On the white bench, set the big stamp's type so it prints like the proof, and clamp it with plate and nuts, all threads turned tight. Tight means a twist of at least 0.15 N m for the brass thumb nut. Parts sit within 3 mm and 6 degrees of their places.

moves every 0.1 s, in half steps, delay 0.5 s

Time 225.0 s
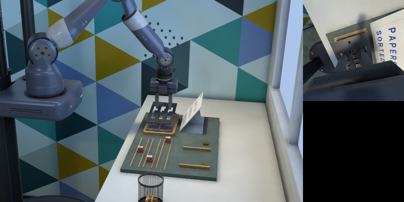C521 R516679693502600510599500486043e468552676

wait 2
R499500499
R499502499
R499504499
R499504499
R499504499
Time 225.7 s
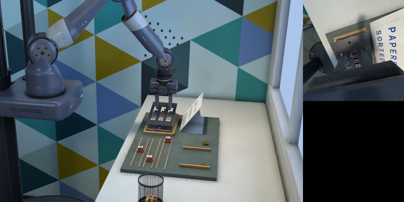C521 R516680693502599510599499486043e468552676

R497506500501500499500
R497508500
R499498499500500500500
R499494499503500500500
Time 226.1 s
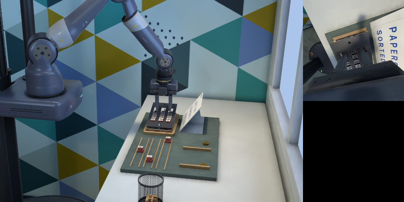C521 R516681692502599510599499486043e469553676

hold
hold
R499496499
hold
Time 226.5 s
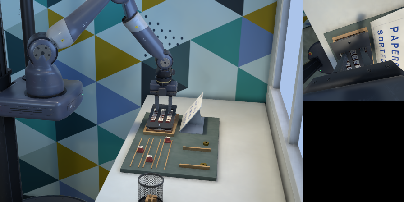C521 R516682692502600509599499486043e469553676

hold
R499498499
R500500500
R500502500497502500500
hold
R497500500497500500500
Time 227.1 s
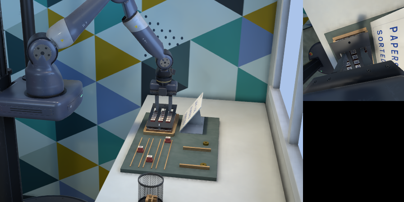C521 R516681692502599510599499486043e469553676

hold
hold
R499500499500500500510
R499500499500500500506
hold
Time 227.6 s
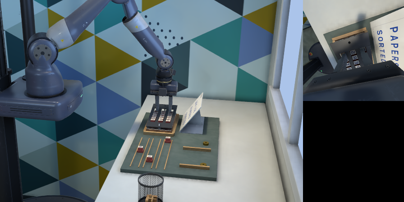C521 R516682693502600509599499486043e469554676

hold
hold
hold
R497480497
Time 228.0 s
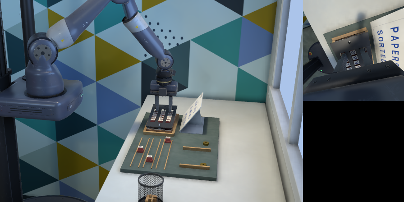C521 R516682693502600508599499486048e469554677

R499458499
R499432499
R499416499500500500483
R501420496500498500500
R507440487500496500500
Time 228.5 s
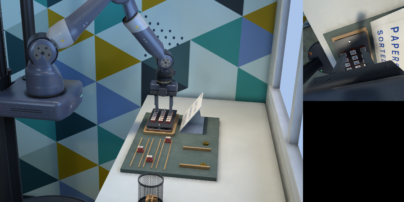C521 R516682693502600508599499486049e469554677

R525466466499488499500
R545488440499478499500
R560500419497470500500
R571502404496464499500
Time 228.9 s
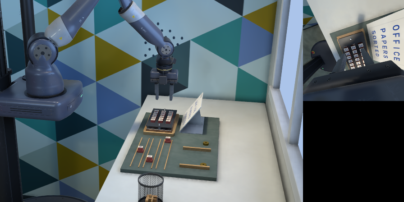C521 R516667693502600508599499486044e463546675

R574502402496464499500
R574500402496464499500
R575500400496462499500
R575500400496462499500
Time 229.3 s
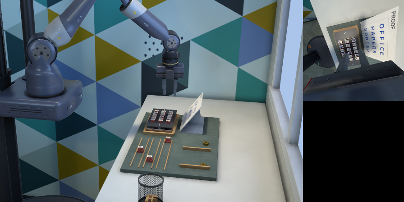C521 R524661683502600507600498498032e461543670

R574502402496464499500
R570510406496464499500
R550546432497472500500
R529582462497482500500
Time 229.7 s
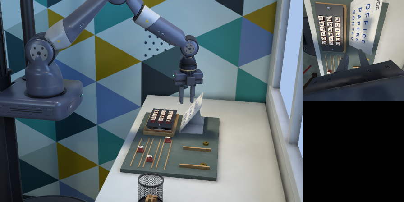C521 R540661662500600504597498526032e470552660

R513594484499490499500
R501582496
R497558500
R499538501499500499500
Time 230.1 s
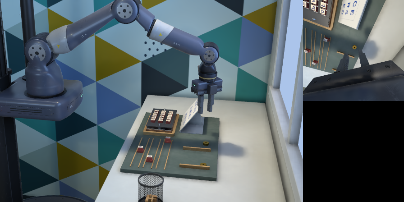C521 R556663641499600502586500551032e479567650

R500522500
R497514500
R497506500
hold
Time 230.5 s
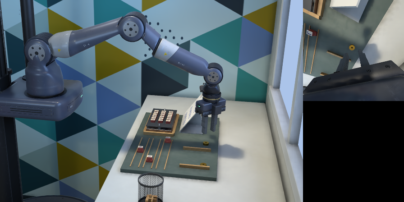C521 R558682637499600501583500556032e485583647

R500500500
hold
hold
R497498500
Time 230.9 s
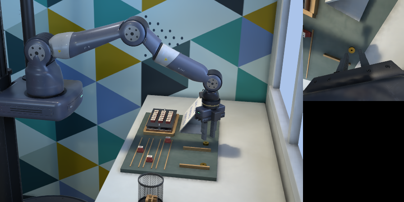C521 R558687637499600500583500556032e486587647

hold
hold
hold
R496494499500486500500
R494490500500470500500
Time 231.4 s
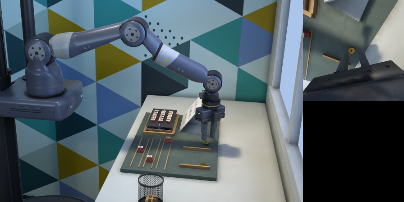C521 R559688638499600500583500556032e486587647

R492490500500462497500
R490496502500460497500
R493500501500470500500
R496500501500482500500
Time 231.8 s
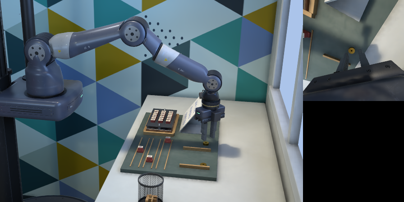C521 R558688638499600500582500558032e486587647

R497502500500492500500
R497502500
hold
R499500499500500500500
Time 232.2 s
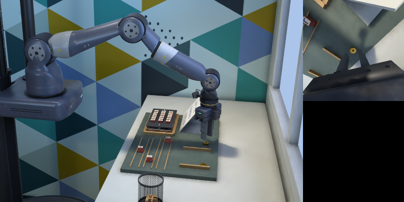C521 R557687638500600500563500578032e485584648

hold
hold
hold
R497510500
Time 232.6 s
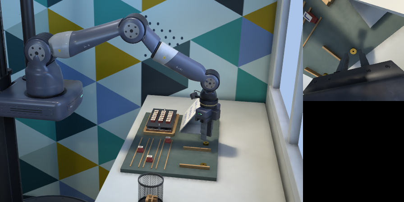C521 R557687638500600500559500581032e486584648

R497522500
R497528500
R499524499
R499516499
R499510499
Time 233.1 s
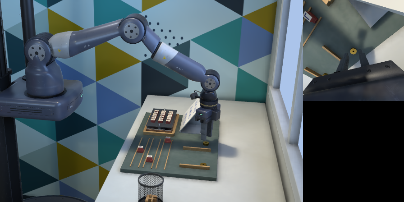C521 R557688638500600500558500581032e486584648

hold
hold
R497500500500500500479
hold
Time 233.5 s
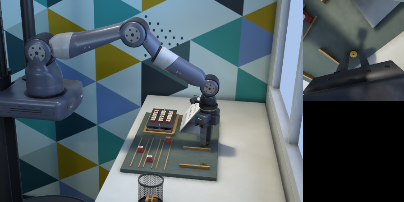C521 R557693638500600500559500581032e487588647

hold
hold
hold
hold
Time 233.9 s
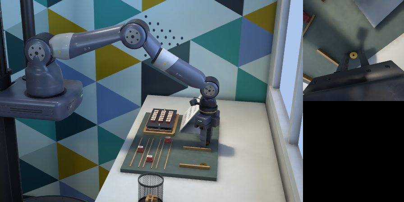C521 R557694638500600500559500581032e487589647

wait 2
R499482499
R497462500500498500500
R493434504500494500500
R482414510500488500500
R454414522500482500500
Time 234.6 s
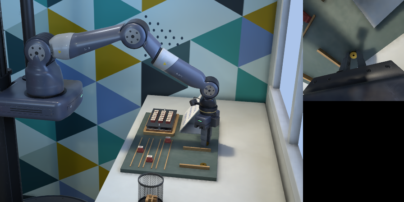C521 R557694638500600500559500581021e487589647

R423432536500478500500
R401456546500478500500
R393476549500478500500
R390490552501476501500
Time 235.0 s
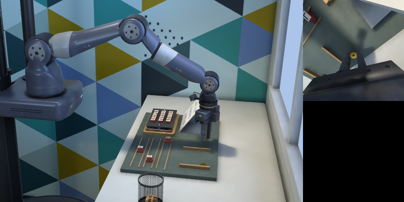C521 R556687638500600500557500582021e485583648

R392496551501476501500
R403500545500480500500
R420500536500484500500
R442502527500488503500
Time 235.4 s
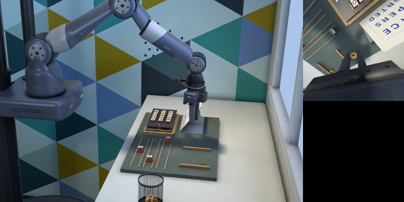C521 R541672645501600500544500590021e476560652

R463502517500492503500
R483506506
R494510500
R499508499
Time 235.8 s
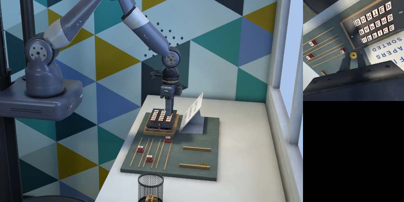C521 R519671656501600500528500596021e466547658

R499504499
hold
R499500499
hold
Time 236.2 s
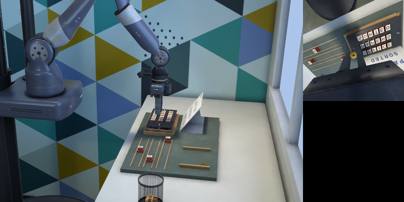C521 R510672661500600500521500598021e463544660

hold
hold
hold
hold
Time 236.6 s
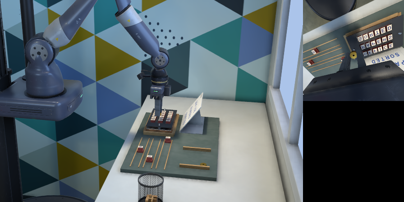C521 R510674661500600500522500598021e464545660

R501514499
R504528499501500499500
R506534497
R503534497
R500524500
R500512500
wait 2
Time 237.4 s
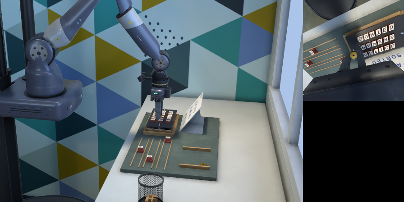C521 R511677661500600500522500598021e466547660

hold
R496500499
R496502499
R497504497
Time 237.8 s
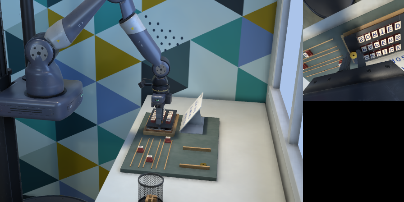C521 R512682661500600500522500598021e469551660

R499504499
R497504500
R497504500
R499498499
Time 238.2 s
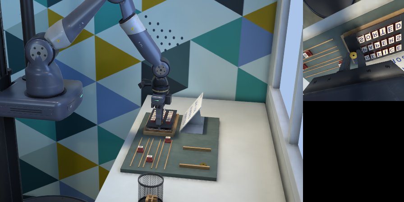C521 R511683660500600500522500598021e469551660

hold
hold
hold
hold
hold
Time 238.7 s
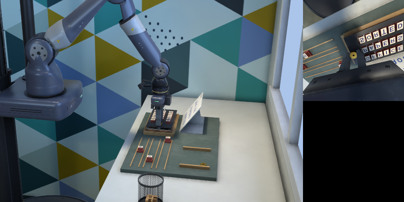C521 R511683660501600500522500598021e470551660

R497500500
hold
R497502500
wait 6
R496504499
R496502501
R499502501499500501500
hold
R501502499
hold
R501502496
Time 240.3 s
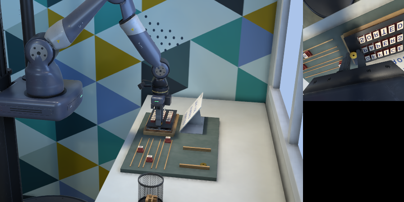C521 R511683660501600500522500598021e470551660

R500502494
hold
R496504496
hold
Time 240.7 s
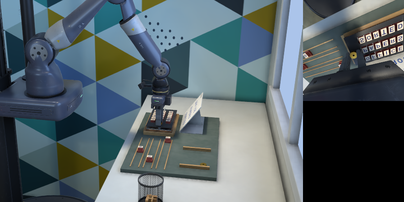C521 R511683660500600500521501598021e470552660

R494502497
R490502499
R492502500
R494502503
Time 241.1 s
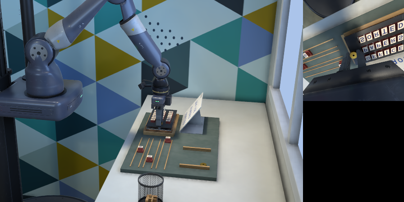C521 R512683660500600500521500598021e470552660

R497502506
hold
R500504503
R501502504
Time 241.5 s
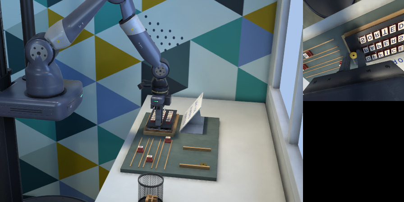C521 R511683660500600500521500598021e470551660

R503502503
R506502500
R500502500
R497502500
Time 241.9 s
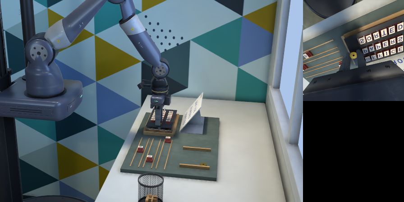C521 R511683660500600499521501598021e470551660

R496502499
R497502500
R497502500
R497502500
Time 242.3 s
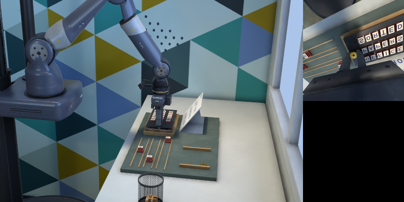C521 R511684661499600499521501598021e470552661

R499502499
R499502499
R499502499
R499504499
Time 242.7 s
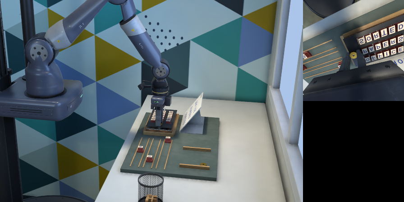C521 R511684661500600499521501598021e470552661

hold
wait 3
R499502499
hold
R499498499
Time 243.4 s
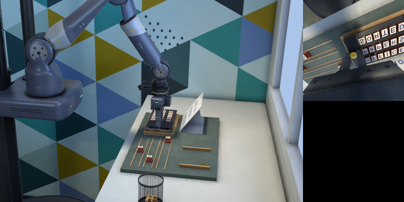C521 R511685661500600500521500598021e470553660

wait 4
R499500499500544500500
R499500499500586500500
R499500499500602500500
R497500497500602500500
R497500497500604500500
R496500499499602501500
R496500499499604501500
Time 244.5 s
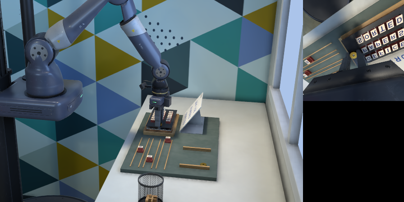C521 R511685661500600500543500590021e470552660

R494500497499604501500
R494500497499604501500
R493500499499604501500
R493500499499604501500
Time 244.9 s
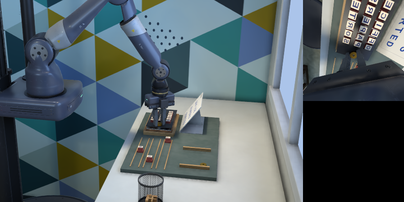C521 R511685661500600500594500535021e470552660

R492500500499604501500
R492500500500602503500
R492500500500598503500
R492500500500576503500
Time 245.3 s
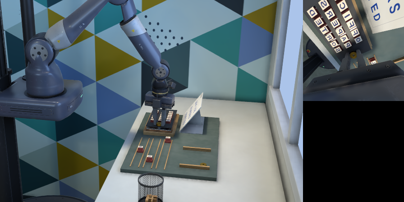C521 R512685661500600500591500459021e470552660

R493500501500548503500
R492500503500536503500
R492498503501534501500
R492498503501532501500
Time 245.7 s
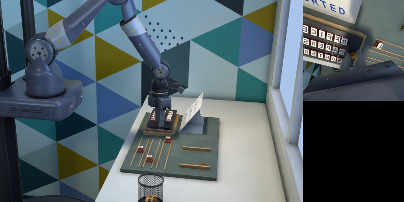C521 R512685661501600500536500407021e470552660

R492500503500538503500
R492500503500562503500
R492500503501588501500
R493500504501602501500
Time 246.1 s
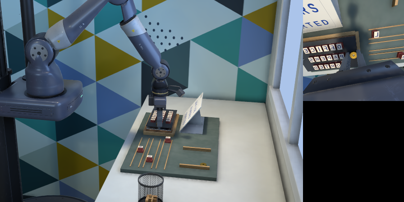C521 R512685661501600500499500400021e470552660

R493500504501604501500
R494500503501604501500
R494500503501602501500
R496500504501604501500
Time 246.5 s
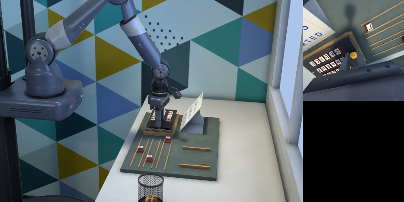C521 R512685661501600500460500408021e470552660

R496500504501604501500
R497500503501604501500
R497500503500602500500
R499500501500604500500
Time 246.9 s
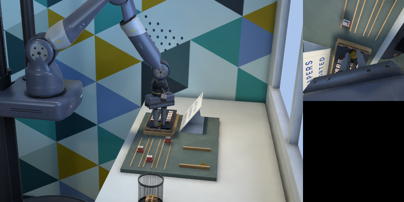C521 R512685661501600499407500463021e470552661

R499500501500602500500
R499500501500602500500
R500500500500596500500
R500500500500560500500
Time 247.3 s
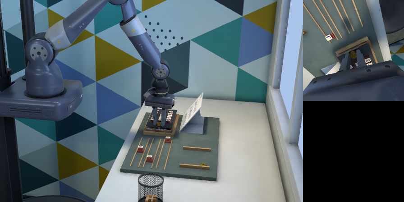C521 R511685661500600499408501539021e470553661

R500500500500522500500
hold
hold
R499500499500498500510
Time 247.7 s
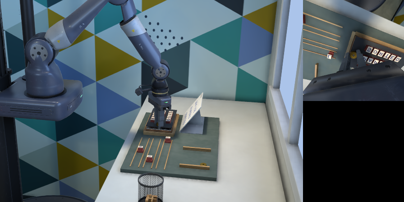C521 R511685661500600499462501592021e470553661

R499500499500498500508
hold
hold
R500498500500492500500
